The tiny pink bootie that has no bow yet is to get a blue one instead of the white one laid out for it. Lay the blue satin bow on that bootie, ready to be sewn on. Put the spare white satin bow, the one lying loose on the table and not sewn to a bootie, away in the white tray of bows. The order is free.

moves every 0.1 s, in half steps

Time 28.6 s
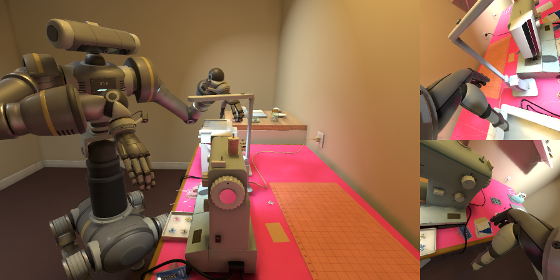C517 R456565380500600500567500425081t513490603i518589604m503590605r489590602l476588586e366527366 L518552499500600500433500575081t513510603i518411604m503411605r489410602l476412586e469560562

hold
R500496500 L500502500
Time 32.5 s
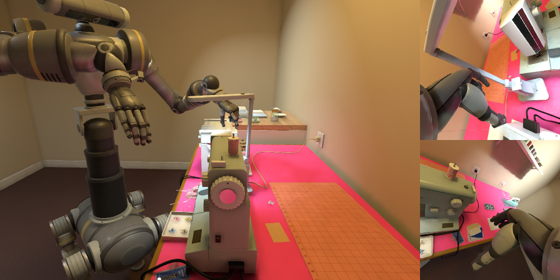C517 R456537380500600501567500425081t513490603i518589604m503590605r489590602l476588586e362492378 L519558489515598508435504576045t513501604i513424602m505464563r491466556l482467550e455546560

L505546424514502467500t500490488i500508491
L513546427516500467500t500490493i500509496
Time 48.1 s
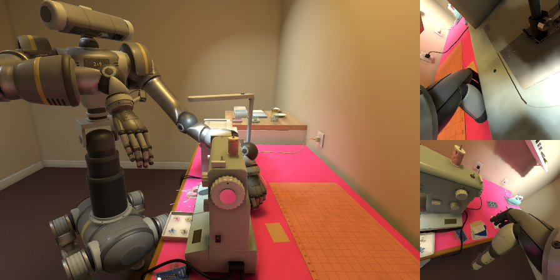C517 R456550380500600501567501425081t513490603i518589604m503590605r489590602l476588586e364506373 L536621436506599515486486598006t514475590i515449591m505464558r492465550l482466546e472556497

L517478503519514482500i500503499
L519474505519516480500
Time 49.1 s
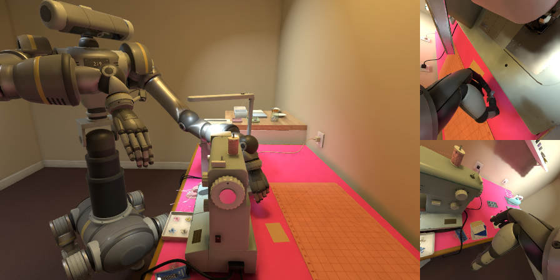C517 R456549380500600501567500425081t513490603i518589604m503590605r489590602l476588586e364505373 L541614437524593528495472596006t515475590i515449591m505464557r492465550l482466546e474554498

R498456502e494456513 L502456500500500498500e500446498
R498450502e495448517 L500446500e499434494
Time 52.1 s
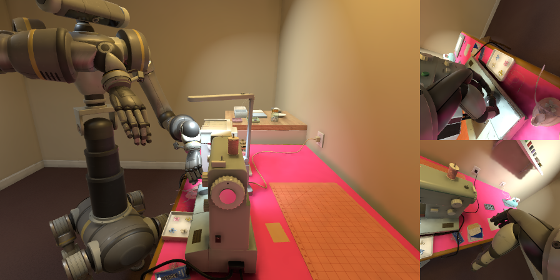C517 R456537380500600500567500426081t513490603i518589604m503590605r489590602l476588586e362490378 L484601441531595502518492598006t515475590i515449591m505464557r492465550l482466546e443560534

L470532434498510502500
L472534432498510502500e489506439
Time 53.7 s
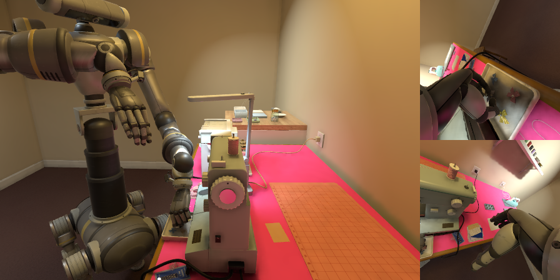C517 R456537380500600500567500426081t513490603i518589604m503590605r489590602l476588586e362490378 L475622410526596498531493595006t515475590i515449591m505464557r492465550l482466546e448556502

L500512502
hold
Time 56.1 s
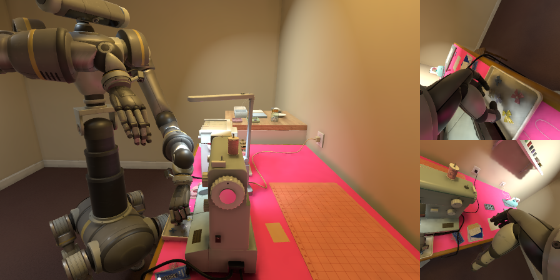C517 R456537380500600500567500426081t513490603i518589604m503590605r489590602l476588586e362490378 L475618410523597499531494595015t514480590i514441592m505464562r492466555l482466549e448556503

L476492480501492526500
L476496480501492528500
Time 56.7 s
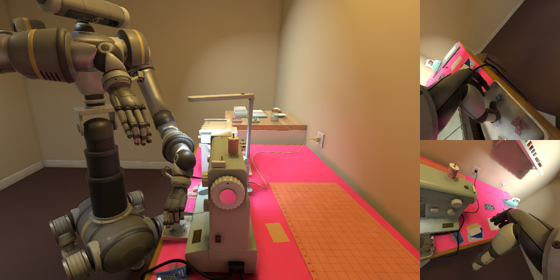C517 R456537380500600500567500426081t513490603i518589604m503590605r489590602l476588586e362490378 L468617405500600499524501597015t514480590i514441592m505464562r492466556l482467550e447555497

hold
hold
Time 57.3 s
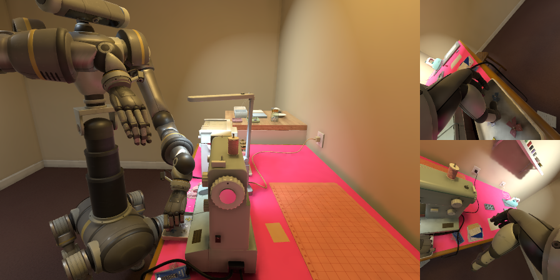C517 R456537380500600500567500426081t513490603i518589604m503590605r489590602l476588586e362491378 L468621405501600499522501598015t514480590i514441592m505464562r492466556l482467550e446555497

L500522500500498498500
L500518500500498500500
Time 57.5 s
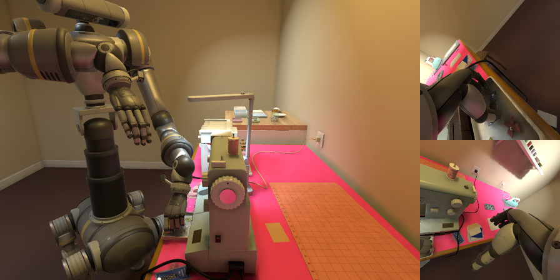C517 R456537380500600501567500426081t513490603i518589604m503590605r489590602l476588586e362490378 L468622405501600499522501598015t514480590i514441592m505464562r492466556l482467550e446555496

L500516500
L500510500
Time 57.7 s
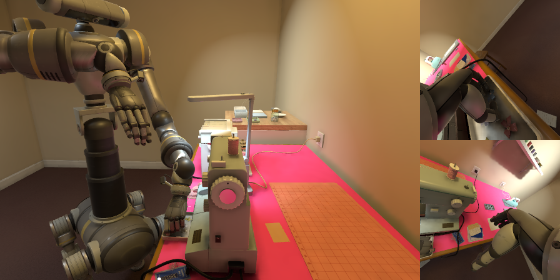C517 R456537380500600500567500426081t513490603i518589604m503590605r489590602l476588586e362490378 L468624405501600499521501598015t514480590i514441591m505464562r492466556l482467550e446554495

L500504500
hold
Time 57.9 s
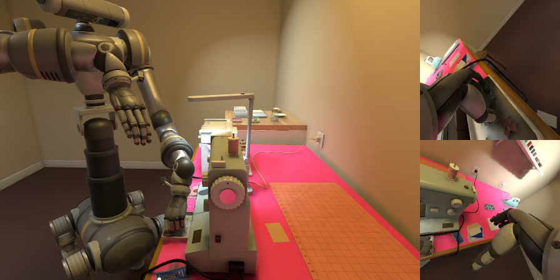C517 R456537380500600500567500426081t513490603i518589604m503590605r489590602l476588586e362490378 L468624405501600498521501598015t514480590i514441591m505464562r492466556l482467550e446554495

hold
Li500499500
Lt501497500i500503500
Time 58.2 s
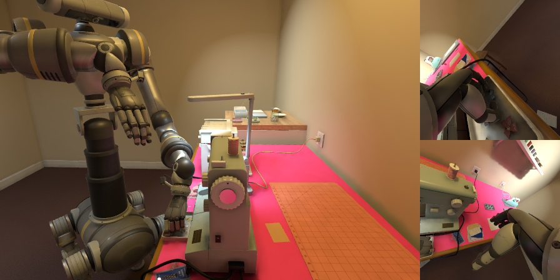C517 R456537380500600500567500426081t513490603i518589604m503590605r489590602l476588586e362491378 L468624405501600498521501598015t514480590i514441591m505464562r492466556l482467550e446554495

Lt501495500i501505500
hold
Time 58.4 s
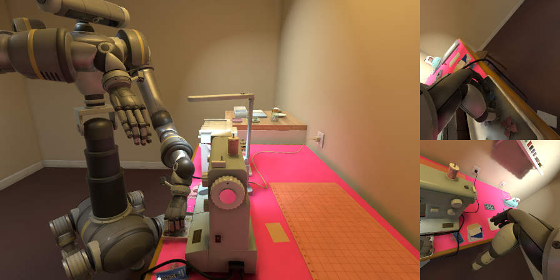C517 R456537380500600500567500426081t513490603i518589604m503590605r489590602l476588586e362491378 L468624405501600498521501598011t514477590i515444591m505464562r492466556l482467550e446554495

Li500504500
Li500504500
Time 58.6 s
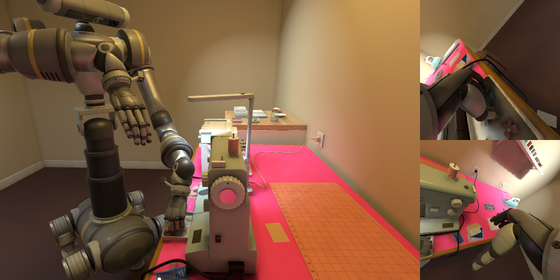C517 R456537380500600500567500426081t513490603i518589604m503590605r489590602l476588586e362491378 L468624405501600499521501598008t515476590i515447591m505464562r492466556l482467550e446554495

Lt500499501i500504501
Lt500498501i500504501
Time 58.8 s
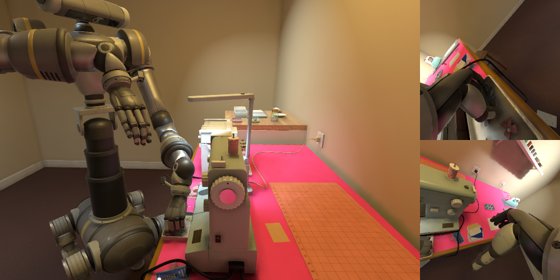C517 R456537380500600500567500426081t513490603i518589604m503590605r489590602l476588586e362491378 L468624405501600499521501598007t514475591i515448591m505464562r492466556l482467550e446554495

Lt500501500i500501500
Lt500499499i500501499m500500498r500500498l501500498
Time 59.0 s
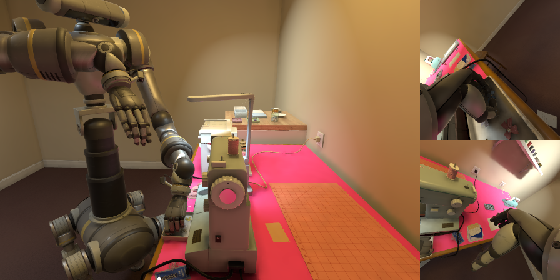C517 R456537380500600500567500426081t513490603i518589604m503590605r489590602l476588586e362490378 L468624405501600499521501598007t514476591i515449592m505464562r492466556l482467550e446554495

hold
Lt500497499i500503499m500500497r500500497
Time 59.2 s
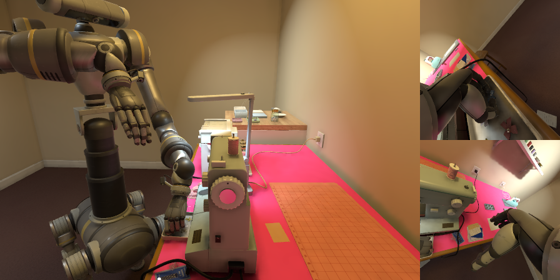C517 R456537380500600501567500426081t513490603i518589604m503590605r489590602l476588586e362491378 L468624405501600499521501598007t514475590i515448591m505464560r492466554l482467548e446554495

Lm500500497l500500498
Lr500500498
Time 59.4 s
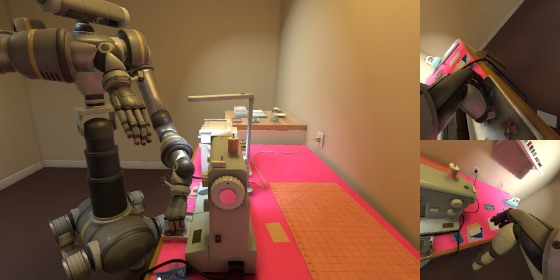C517 R456537380500600500567500426081t513490603i518589604m503590605r489590602l476588586e362491378 L468624405501600499521501598006t514475590i515449591m505464558r492466553l482467547e446554495

Lr500500498
Lm500499499l500499499
hold
R500494500 L500496500e498494500
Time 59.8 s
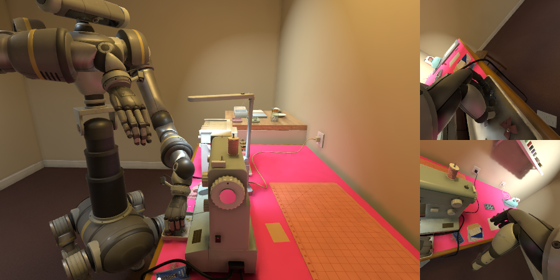C517 R456537380500600500567500426081t513490603i518589604m503590605r489590602l476588586e362490378 L468624405501600499521501598006t514475590i515449591m505463557r492466551l482466546e446554495

R500478500e499476504 L502480500e500478498
R500462500e499458506 L502462498e502460498
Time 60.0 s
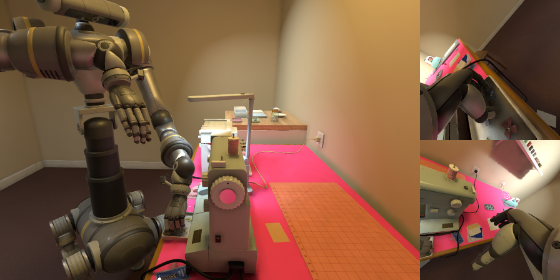C517 R456535380500600501567500425081t513490603i518589604m503590605r489590602l476588586e362488378 L468623405501600499521501598007t514475590i515449591m505463557r492466551l482466546e446553495

R500456500e499454506 L500454498e502452500
R500464500e499458506 L498462500e500454498
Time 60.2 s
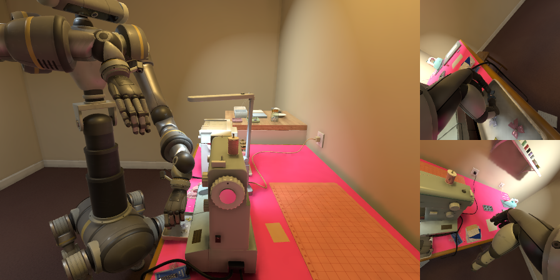C517 R456530380500600500567500426081t513490603i518589604m503590605r489590602l476588586e362483379 L468618405501600499521501598007t514475590i515449591m505463557r492466551l482466546e446548494

R500478500e501470504 L498476502e499462496
hold
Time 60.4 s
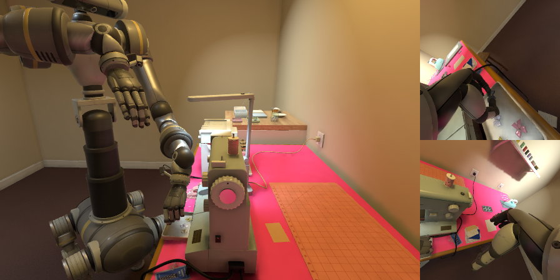C517 R456527380500600500567500426081t513490603i518589604m503590605r489590602l476588586e362479379 L468615405501600499521501598007t514475590i515449591m505463557r492466551l482466546e446543494

R500500500 L500500500
hold
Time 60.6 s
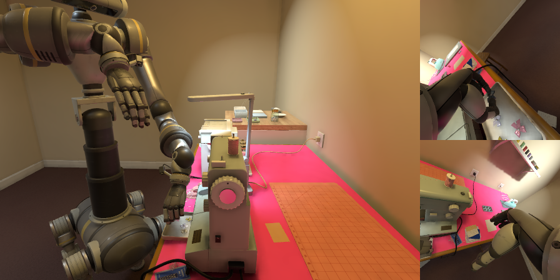C517 R455527380500600501567501426081t513490603i518589604m503590605r489590602l476588586e362479379 L468615405501600499521501598007t514475590i515449591m505463557r492466551l482466546e446543494

hold
hold
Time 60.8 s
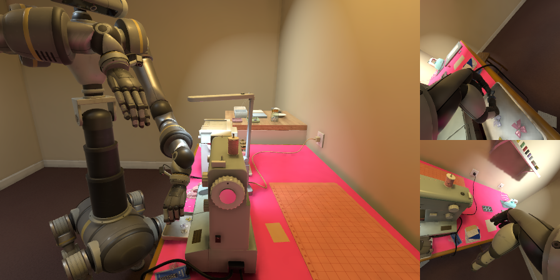C517 R456527380500600501567500426081t513490603i518589604m503590605r489590602l476588586e362479379 L468615405501600499521501598007t514475590i515449591m505463557r492466551l482466546e446543494

L500494520502512498500
L497488539504526497500
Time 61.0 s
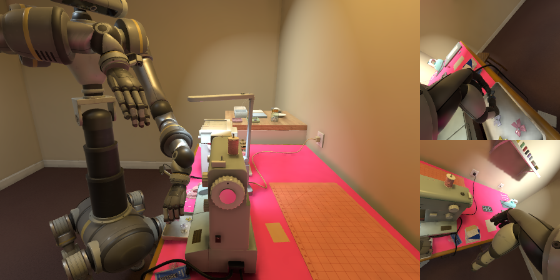C517 R456527380500600501567500426081t513490603i518589604m503590605r489590602l476588586e362479379 L468614406502600499524500597007t514475590i515449591m505463557r492466551l482466546e446543495

L495488554504534497500
L496486556503536495500
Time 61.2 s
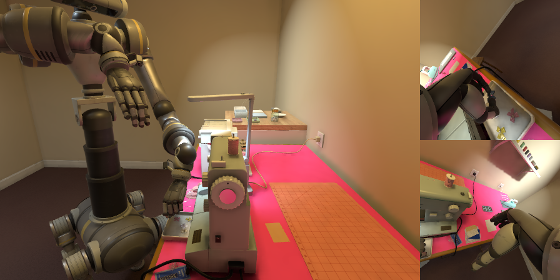C517 R456527380500600501567500426081t513490603i518589604m503590605r489590602l476588586e362479379 L467613412503600500536499593007t514475590i515449591m505463557r492466551l482466546e448544500

L496488560503538495500
L496490558504540497500
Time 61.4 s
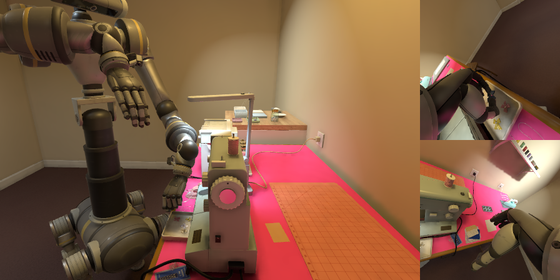C517 R456527380500600501567500426081t513490603i518589604m503590605r489590602l476588586e362479379 L467612417505600501546497589006t514475590i515449591m505463557r492466551l482466546e450545506

L498492557504538497500
L500492555504538497500
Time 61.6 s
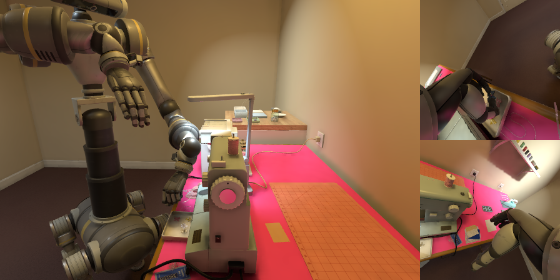C517 R456527380500600501567500426081t513490603i518589604m503590605r489590602l476588586e362479379 L466610425506600501561495579006t514475590i515449591m505463557r492466551l482466546e453544510

L499492553504538497500
L499494551504538497500
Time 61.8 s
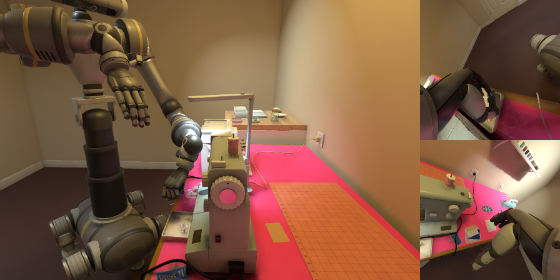C517 R456527380500600501567500426081t513490603i518589604m503590605r489590602l476588586e362479379 L466610430508600501571493570006t514475590i515449591m505463557r492466551l482466546e455544514

L501496551504540497500
L503496550504540497500
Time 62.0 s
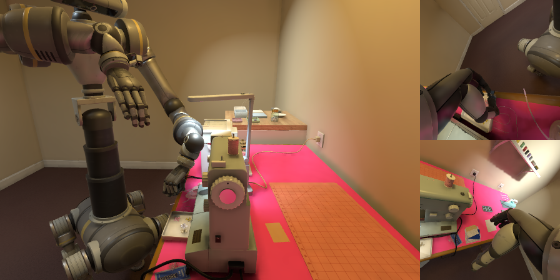C517 R456527380500600501567500426081t513490603i518589604m503590605r489590602l476588586e362479379 L466609436509600501581492558006t514475590i515449591m505463557r492466551l482466546e457543516

L504496548502538500500
L502498548502538500500
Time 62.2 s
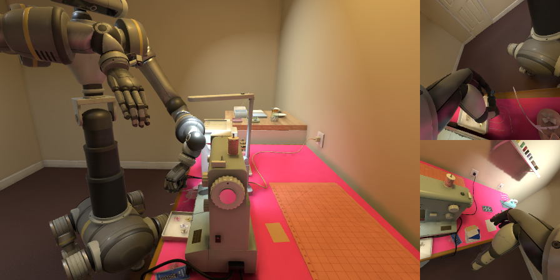C517 R456527380500600501567500426081t513490603i518589604m503590605r489590602l476588586e362479379 L467609441510599500588491546006t514475590i515449591m505463557r492466551l482466546e459542519

L504500546504538499500
L506500546504538499500
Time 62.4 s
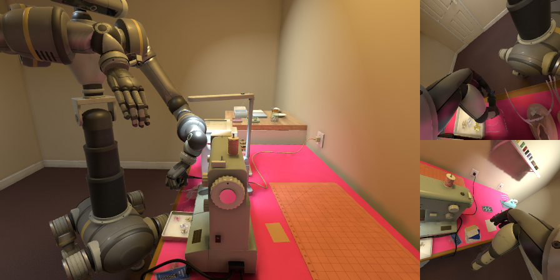C517 R456527380500600500567500426081t513490603i518589604m503590605r489590602l476588586e362479379 L467609446511599500594490532006t514475590i515449591m505463557r492466551l482466546e461541521

L508502543504538499500
L509502541504538499500
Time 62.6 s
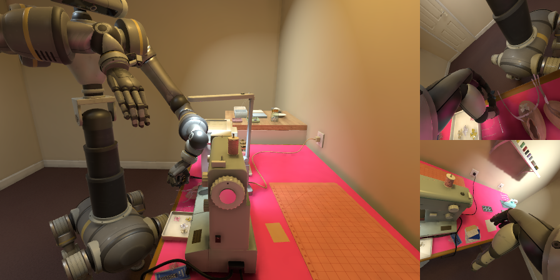C517 R456527380500600501567500426081t513490603i518589604m503590605r489590602l476588586e362479379 L468609451511599499598490519006t514475590i515449591m505463557r492466551l482466546e462540522

L511502539504538499500
L511504539504538499500
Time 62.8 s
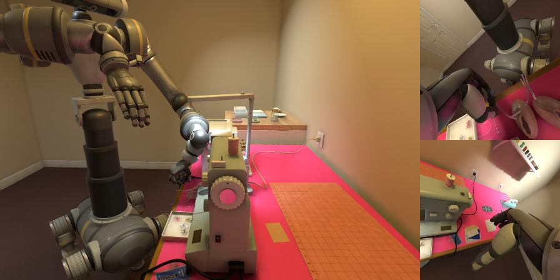C517 R456527380500600500567500426081t513490603i518589604m503590605r489590602l476588586e362479379 L468609454511599499599489508006t514475590i515449591m505463557r492466551l482466546e464539523

L513506538504538499500
L515506538504540499500
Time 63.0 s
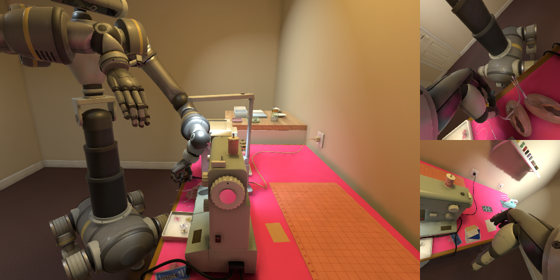C517 R456527380500600501567500426081t513490603i518589604m503590605r489590602l476588586e362479379 L469609458511599499599489493006t514475590i515449591m505463557r492466551l482466546e465538523

L516506534504540499500
L520508531504538499500
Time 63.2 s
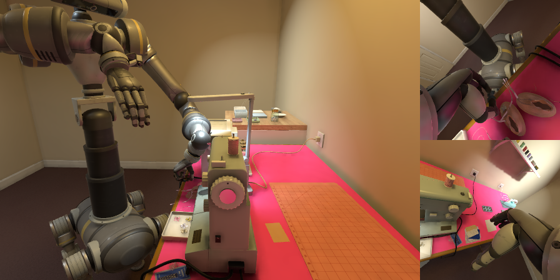C517 R456527380500600500567500426081t513490603i518589604m503590605r489590602l476588586e362479379 L472610463511599498596489475006t514475590i515449591m505463557r492466551l482466546e467537523

L521510529506538501500
L523510526506536501500
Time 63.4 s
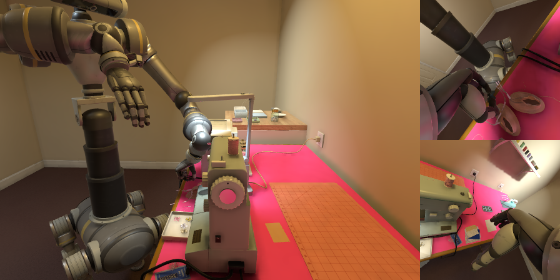C517 R456527380500600500567500426081t513490603i518589604m503590605r489590602l476588586e362479379 L474611467511599499592490461006t514475590i515449591m505463557r492466551l482466546e468536522

L522508521504532501500
L519508517504526501500
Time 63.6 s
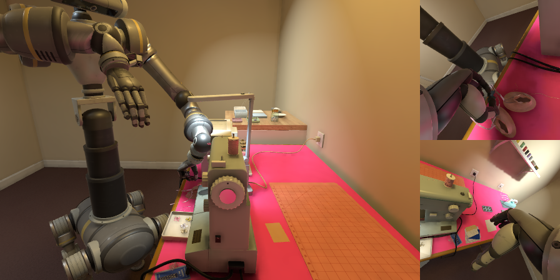C517 R456527380500600500567500426081t513490603i518589604m503590605r489590602l476588586e362479379 L476612469510599499586491450006t514475590i515449591m505463557r492466551l482466546e469535521

L514506512504520499500
L512506508504516499500
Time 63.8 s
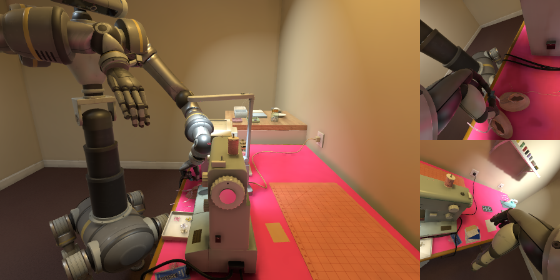C517 R456527380500600500567500426081t513490603i518589604m503590605r489590602l476588586e362479379 L478613470510600500583492445006t514475590i515449591m505463557r492466551l482466546e469534520

L512506508504514499500
L509506506502514500500
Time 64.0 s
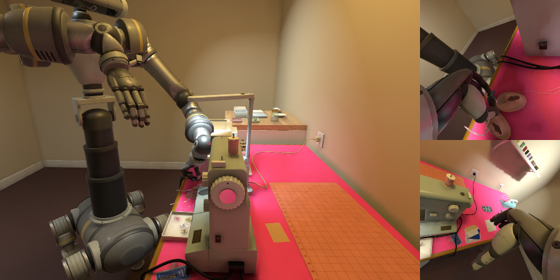C517 R456527380500600500567500426081t513490603i518589604m503590605r489590602l476588586e362479379 L479613471510600500580492440006t514475590i515449591m505463557r492466551l482466546e469534519

L505504503
Lt501497500r500499500
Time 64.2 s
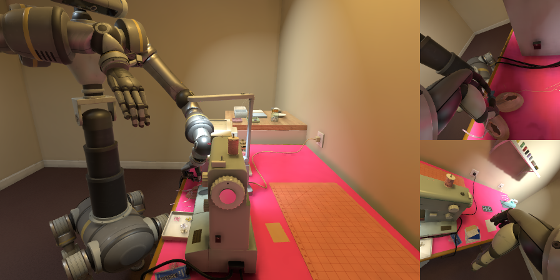C517 R456527380500600500567500426081t513490603i518589604m503590605r489590602l476588586e362479379 L480614472510599500577493436006t514475590i515449591m505463557r492466551l482466546e469534519

hold
L500500500
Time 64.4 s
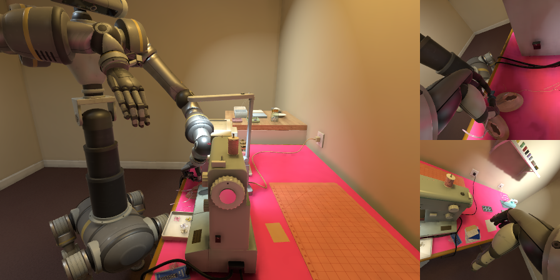C517 R456527380500600500567500426081t513490603i518589604m503590605r489590602l476588586e362479379 L480614472510599500576493436006t515475591i515449591m505463557r492465551l482466546e469534519

L500504500
L500520498502500498500
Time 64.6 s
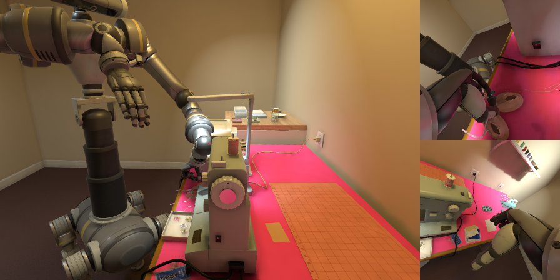C517 R456527380500600500567500426081t513490603i518589604m503590605r489590602l476588586e362479379 L480614472510599500577493436006t515475591i515449591m505463557r492465551l482466546e469534518

L499536496501498496500
L499536496
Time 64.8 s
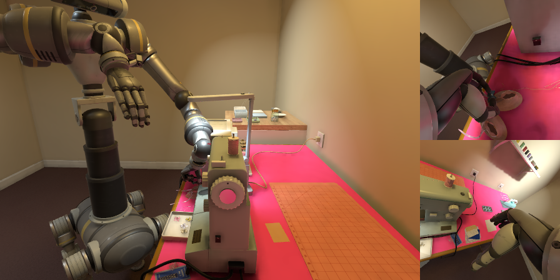C517 R456527380500600500567500426081t513490603i518589604m503590605r489590602l476588586e362479379 L480618471511599501577492436006t515475591i515449591m505463557r492465551l482466546e468535516

L500526498500498498500
L500512500
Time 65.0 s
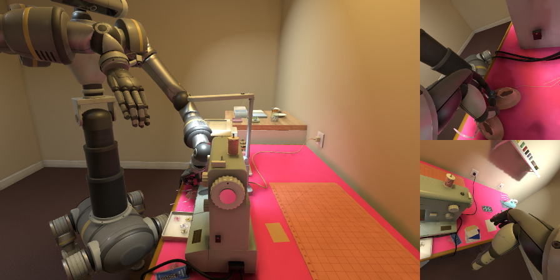C517 R456527380500600501567500426081t513490603i518589604m503590605r489590602l476588586e362479379 L480621471512599501577492437006t515475591i515449591m505463557r492465551l482466546e467536514

L500504500
hold
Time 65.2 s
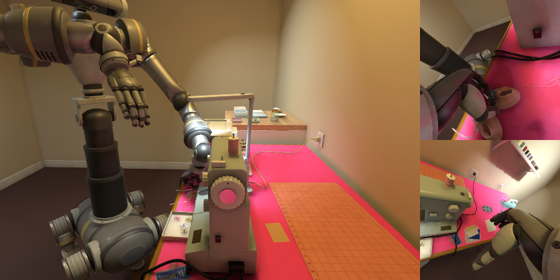C517 R456527380500600500567500426081t513490603i518589604m503590605r489590602l476588586e362479379 L480622471512599501577491437006t515475591i515449591m505463557r492465551l482466546e467536514

hold
Lt500498498
Lt500500499i500500499m500500501r500500501l500501501
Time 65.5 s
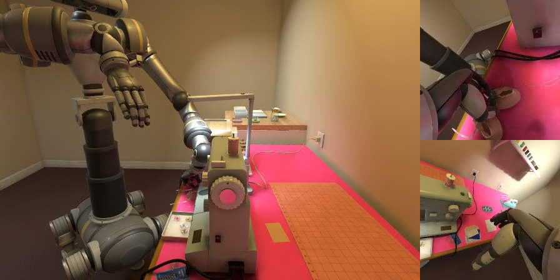C517 R456527380500600500567500426081t513490603i518589604m503590605r489590602l476588586e362479379 L480622471512599501577491437006t515475591i515449591m505463557r492465551l482466546e467536514

Lt499504501i499495500m500501504r500500502l500500501
Lt499506501i499492500m500500505r500500503
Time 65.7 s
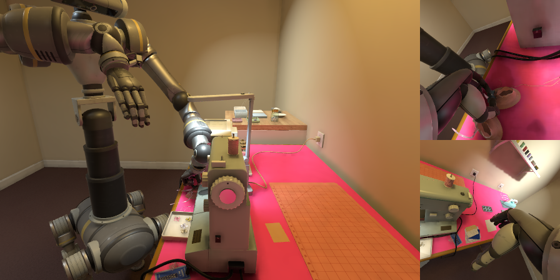C517 R456527380500600500567500426081t513490603i518589604m503590605r489590602l476588586e362479379 L480622471512599501577491437007t515475591i515448591m506463558r492465552l482467547e467536514

Lm500500504r500500502l500500501
Lt500503499r500500502l500500501
